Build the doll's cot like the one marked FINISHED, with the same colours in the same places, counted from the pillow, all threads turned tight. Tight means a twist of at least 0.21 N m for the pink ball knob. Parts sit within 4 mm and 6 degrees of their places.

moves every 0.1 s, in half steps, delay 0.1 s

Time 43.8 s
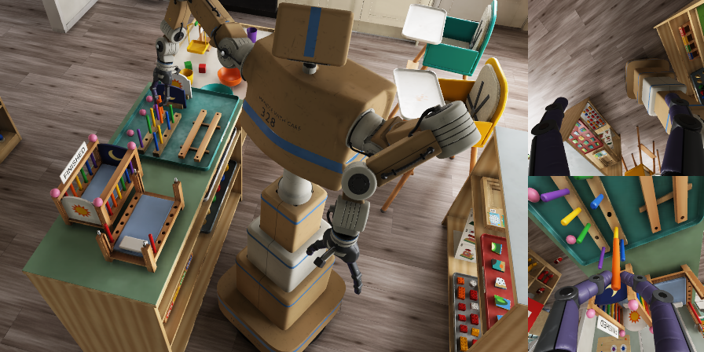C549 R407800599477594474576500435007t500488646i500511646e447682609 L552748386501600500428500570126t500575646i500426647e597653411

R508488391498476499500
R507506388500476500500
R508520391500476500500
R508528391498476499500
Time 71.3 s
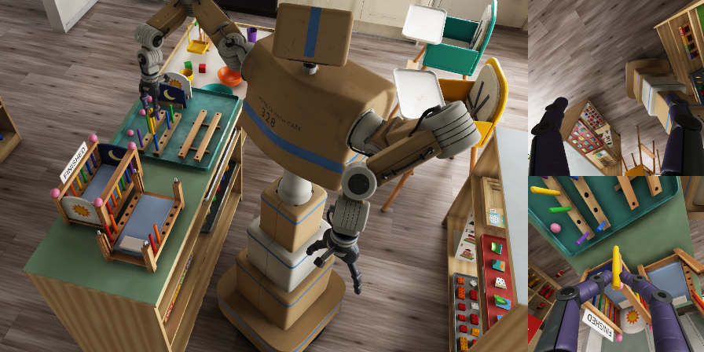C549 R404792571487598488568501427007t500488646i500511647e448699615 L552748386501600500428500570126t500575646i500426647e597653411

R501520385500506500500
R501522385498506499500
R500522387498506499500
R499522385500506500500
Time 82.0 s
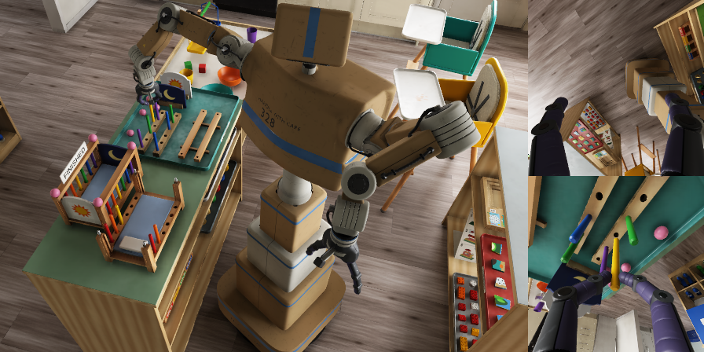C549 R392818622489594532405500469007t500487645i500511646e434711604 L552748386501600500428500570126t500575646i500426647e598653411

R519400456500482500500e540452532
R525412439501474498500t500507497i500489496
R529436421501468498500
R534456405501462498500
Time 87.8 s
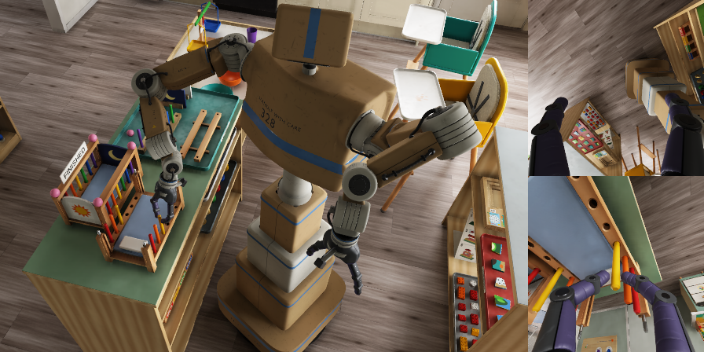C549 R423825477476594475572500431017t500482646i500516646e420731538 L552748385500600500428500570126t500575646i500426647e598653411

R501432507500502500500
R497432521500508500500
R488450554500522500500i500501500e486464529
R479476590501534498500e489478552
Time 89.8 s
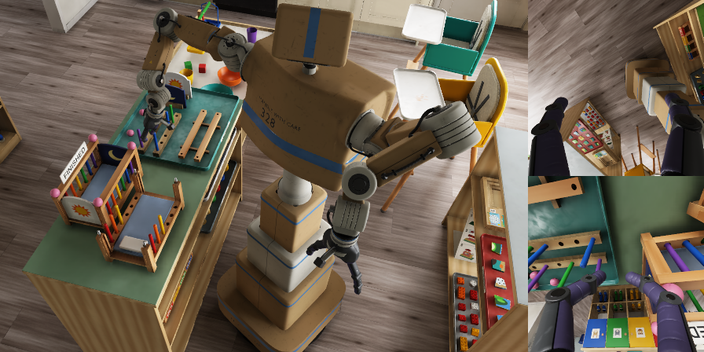C549 R399818572470594516454500411025t500479646i500520646e430715599 L552748386500600500428500570126t500575646i500426647e598653411

R474508616500544500500
R474510616500544500500
R474508611502542501500
R475508603501540503500
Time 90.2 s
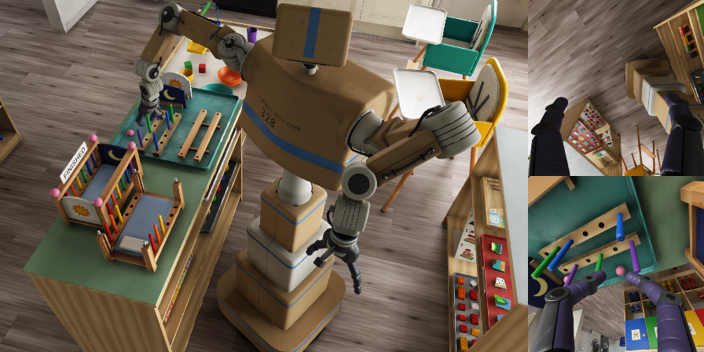C549 R393821597477594524429500430025t500479646i500520646e434712604 L552748386500600500428500570126t500575646i500426647e598653411

R483504578499532502500
R489502557500522500500
R496498527502510501500
hold
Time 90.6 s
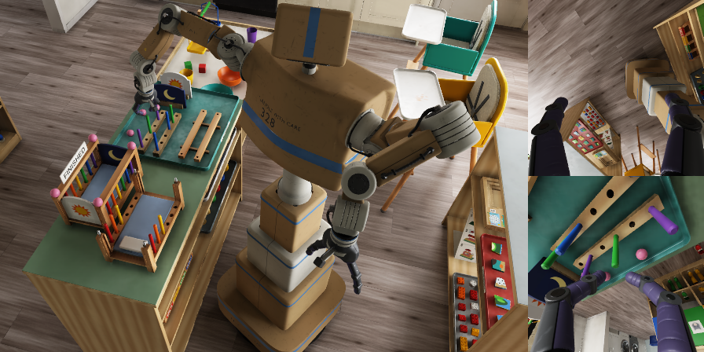C549 R389822612482594528416500446025t500479646i500520646e434712604 L552748386500600500428500570126t500575646i500426647e598653411

hold
R503496499500500500500
hold
hold
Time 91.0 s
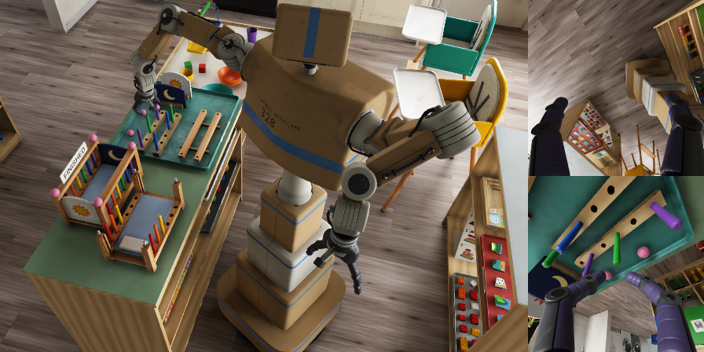C549 R389822612482594529416500446025t500479646i500520646e434713604 L552748386500600500428500570126t500575646i500426647e598653411

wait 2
R504496497
hold
R505498498
hold
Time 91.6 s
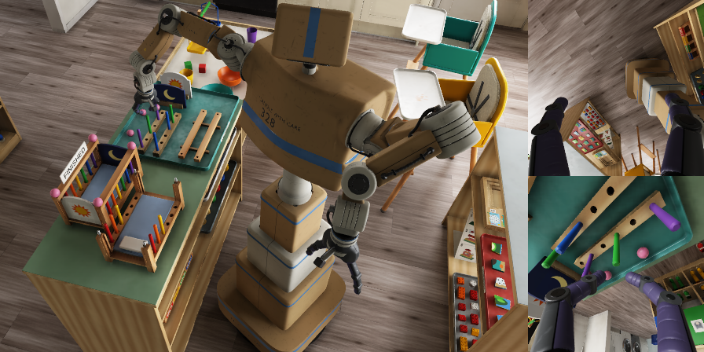C549 R389822612482594529416500446025t500479646i500520646e434713604 L552748386500600500428500570126t500575646i500426647e598653411

hold
hold
R502510501t500501500i500499500
R500524500t500504499i500494499
R500538500t500501500i500499500
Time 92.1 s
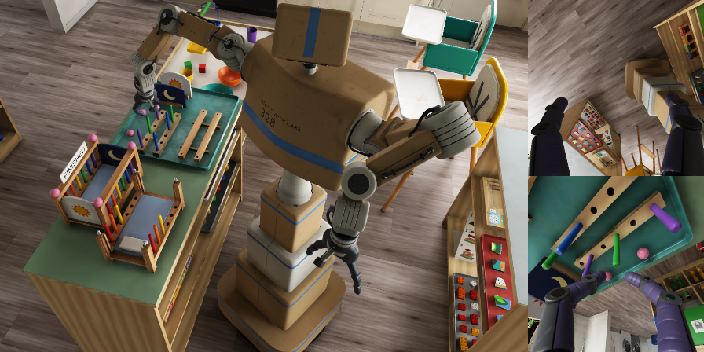C549 R390823612482594529416500446025t500479646i500520646e434713603 L552748386500600500428500570126t500575646i500426647e598653411

R502542501t500504499i500495499
R503532499t500499500i500500501
R504518500t500503499i500495499
R504506500t500503501i500497501
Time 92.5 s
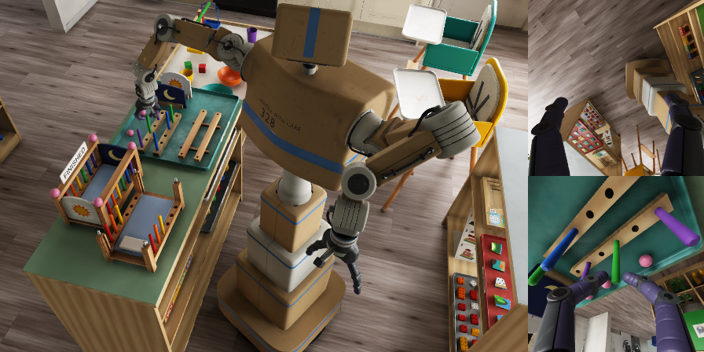C549 R389832612482594529416500446018t500482645i500516646e430718599 L552748386500600500428500570126t500575646i500426647e598653411

R504502502t500503501
Rt500502501i500497501
Rt500504500i500496500
Rt500505500i500495500
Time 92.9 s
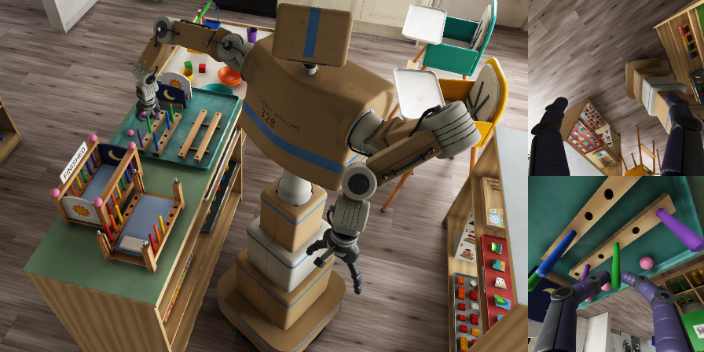C549 R389833612482594529416500446013t500484646i500514647e430719598 L552748386500600500428500570126t500575646i500426647e598653411

Ri500495500
Rt500502499i500495498
R503496499t500504497i500490495
R503494499t500507496i500487493
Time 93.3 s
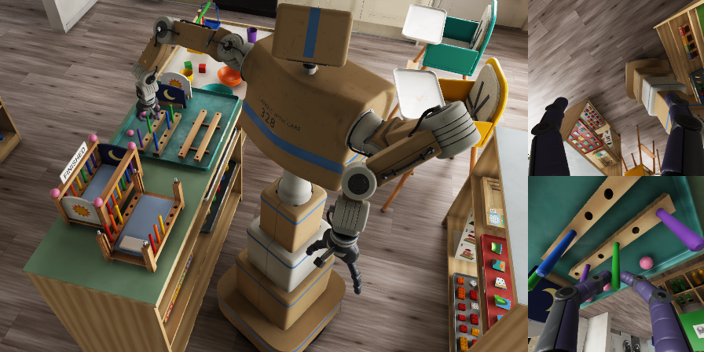C549 R389833612482594529416500446009t500487647i500512647e430719598 L552748386500600500428500570126t500575646i500426647e598653411

R503478499i500489495
R504460497t500509497i500489496
R507446486500494500500
R511444468500488500500
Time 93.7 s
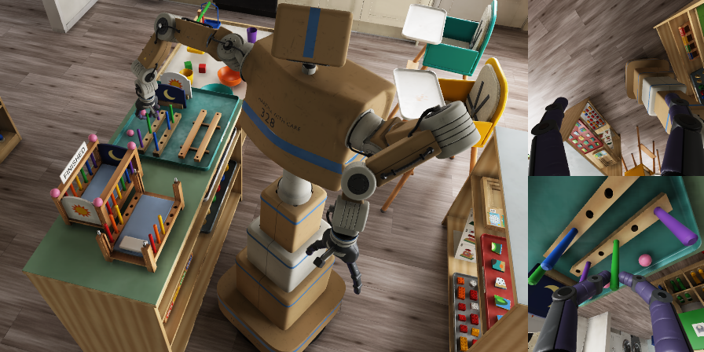C549 R389829611482594529416500446007t500486645i500510646e431717600 L552748386501600500428500570126t500575646i500426647e598653411

R517452437500476500500i500488495
R521462410500466500500
R521470395500462500500
R523476391500460500500
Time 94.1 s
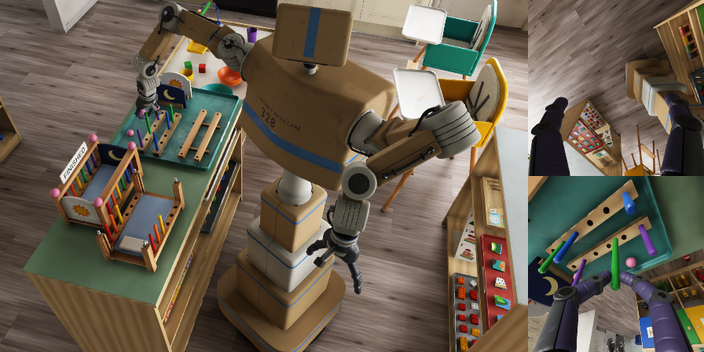C549 R392820600477594526425500433007t500487646i500511647e435711605 L552748386500600500428500570126t500575646i500426647e598653411

R526480390500460500500
R525482392500460500500
R526482390500460500500
R523484391500460500500
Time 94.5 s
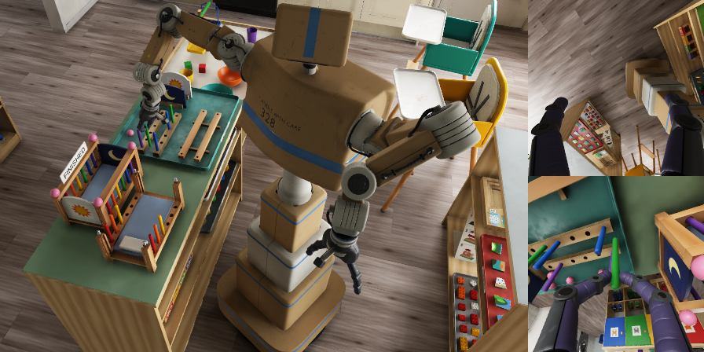C549 R396816577470594518447500415007t500487646i500511647e432713602 L552748386501600500428500570126t500575646i500426647e598653411

R522484389500460500500
R521484390500460500500
R519486390500458500500e463518438
R515488390500458500500
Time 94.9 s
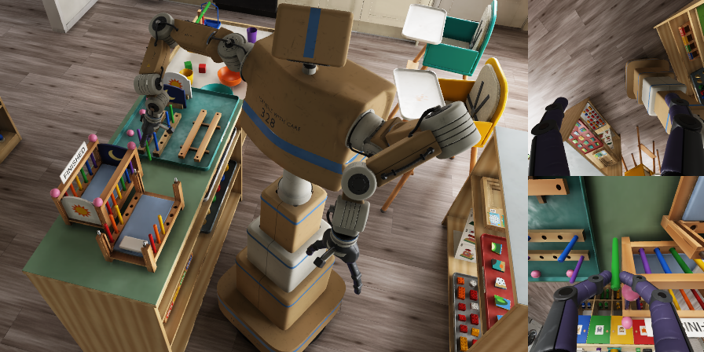C549 R400813554466594509473500404007t500487646i500511647e426717593 L552748386501600500428500570126t500575646i500426647e598653411

R510488390500458500500
R509492392501460498500
R501496390500460500500
R494500391500460500500
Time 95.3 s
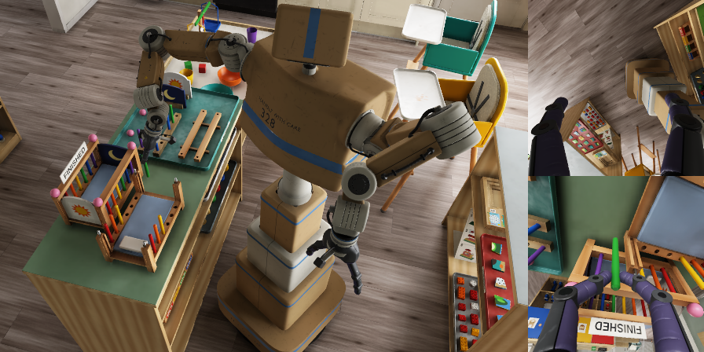C549 R402811531465594499503501400007t500487646i500511647e419721578 L552748386500600500428500570126t500575646i500426647e598653411

R480506393500458500500
R468510399498456499500
R451516408497456501500
R441518423497460501500
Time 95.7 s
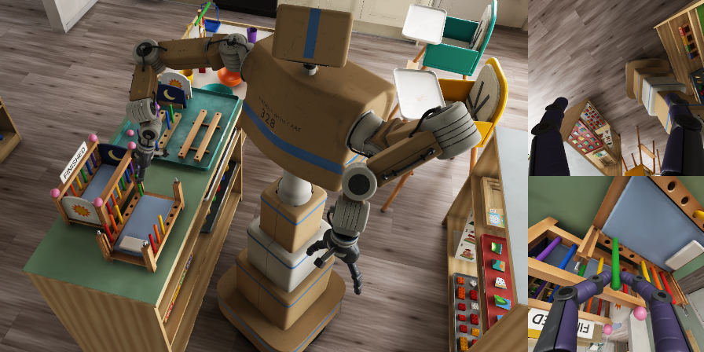C549 R399813509468594490532501405007t500487646i500511647e417724565 L552748385500600500428500570126t500575646i500426647e598653411

R444516449499468502500e498506462
R458512471499478502500e499500475
R478504490
R494500499
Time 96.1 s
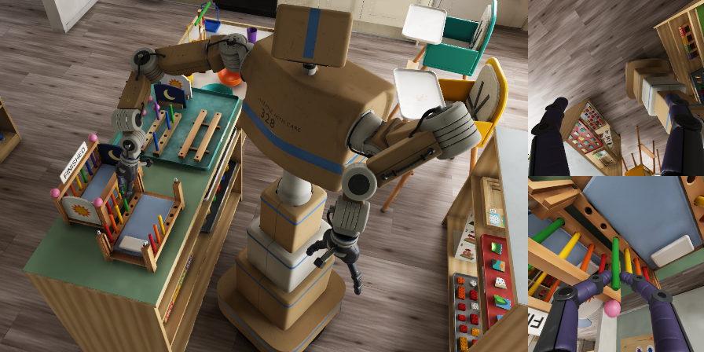C549 R388817496471594482553501415007t500487646i500511647e416726557 L552748386500600500428500570126t500575646i500426647e598653411

hold
hold
hold
hold
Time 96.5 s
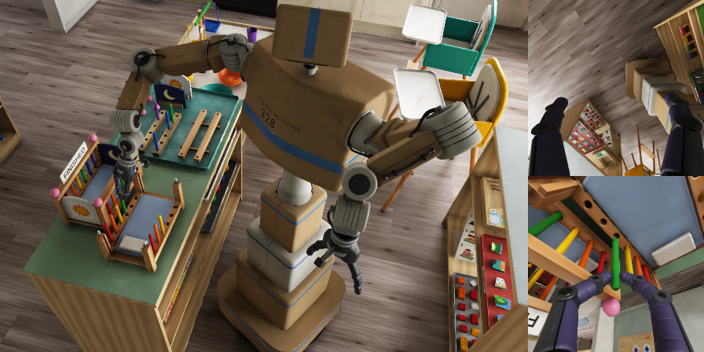C549 R387817496470594482554501416007t500487646i500511647e416726556 L552748386500600500428500570126t500575646i500426647e598653411

R503498504
R502498505
hold
hold
hold
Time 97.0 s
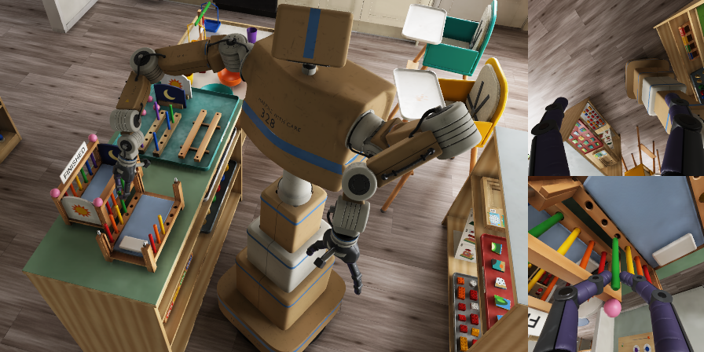C549 R387817496470594482554501416007t500487646i500511647e416726557 L552748386500600500428500570126t500575646i500426647e598653411

R504508502496500498500
R504522502495500497500
R504532502
R504534502
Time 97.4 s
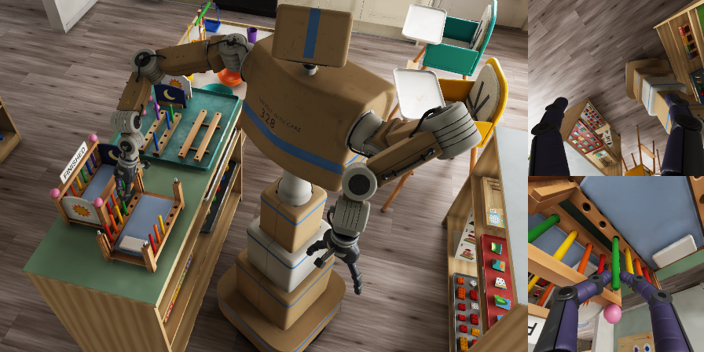C549 R387821496472594480554498416007t500487646i500511647e417727558 L552748386500600500428500570126t500575646i500426647e598653411

R502522501
hold
hold
hold
